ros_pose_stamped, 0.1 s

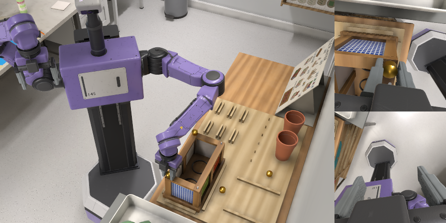R 374 -201 600, 0 0 -100, 0 -100 0, 94. L 530 196 171, 0 0 -100, -68 -73 0, 26. Base. Camera 1416 24 1454, -69 13 -72, 20 98 -1
right_pose: {position: {x: 0.3741, y: -0.2011, z: 0.6001}, orientation: {x: -1.000, y: -0.001, z: 0.000, w: 0.001}}
right_gripper: {position: 0.0940}
left_pose: {position: {x: 0.5302, y: 0.1961, z: 0.1705}, orientation: {x: 0.931, y: -0.365, z: 0.001, w: 0.001}}
left_gripper: {position: 0.0263}
base: {forward: 0.0000, left: 0.0000, turn_left: 0.000}

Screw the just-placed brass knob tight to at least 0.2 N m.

right_pose: {position: {x: 0.3735, y: -0.2000, z: 0.6003}, orientation: {x: -1.000, y: -0.001, z: -0.001, w: 0.001}}
left_pose: {position: {x: 0.5303, y: 0.1983, z: 0.1704}, orientation: {x: 0.747, y: -0.664, z: 0.000, w: 0.001}}
left_gripper: {position: 0.0003}
